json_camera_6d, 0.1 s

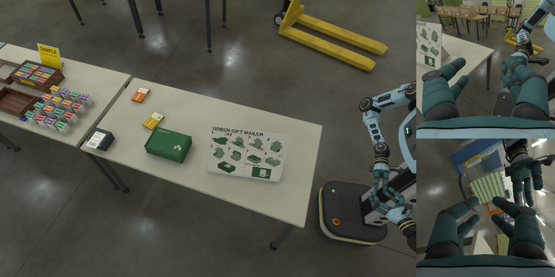R 835 246 1244, -33 82 -46, -41 -56 -72, 22, tips 19 -19 131, 19 19 131, -19 19 131, -19 -19 131. L 764 248 1134, -19 -65 74, 98 -19 8, 65, tips 18 40 131, 19 -41 131, -19 -41 131, -19 41 131. Base. Camera 2190, -4 -56 -83
{"right": {"position": [0.835, 0.246, 1.244], "rotation": [0.849, 0.053, -0.526, -0.410, -0.564, -0.717], "gripper": 0.022, "thumb": [0.019, -0.019, 0.131], "index": [0.019, 0.019, 0.131], "middle": [-0.019, 0.019, 0.131], "ring": [-0.019, -0.019, 0.131]}, "left": {"position": [0.764, 0.248, 1.134], "rotation": [-0.090, -0.734, -0.673, 0.978, -0.193, 0.079], "gripper": 0.065, "thumb": [0.018, 0.040, 0.131], "index": [0.019, -0.041, 0.131], "middle": [-0.019, -0.041, 0.131], "ring": [-0.019, 0.041, 0.131]}, "base": [0.000, 0.000, 0.000]}

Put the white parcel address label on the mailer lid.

{"right": {"position": [0.835, 0.245, 1.244], "rotation": [0.849, 0.052, -0.526, -0.410, -0.564, -0.717], "gripper": 0.022, "thumb": [0.019, -0.019, 0.131], "index": [0.019, 0.019, 0.131], "middle": [-0.019, 0.019, 0.131], "ring": [-0.019, -0.019, 0.131]}, "left": {"position": [0.764, 0.248, 1.135], "rotation": [-0.091, -0.735, -0.672, 0.978, -0.193, 0.079], "gripper": 0.065, "thumb": [0.018, 0.040, 0.131], "index": [0.019, -0.041, 0.131], "middle": [-0.019, -0.041, 0.131], "ring": [-0.019, 0.041, 0.131]}, "base": [0.007, 0.061, -0.045]}
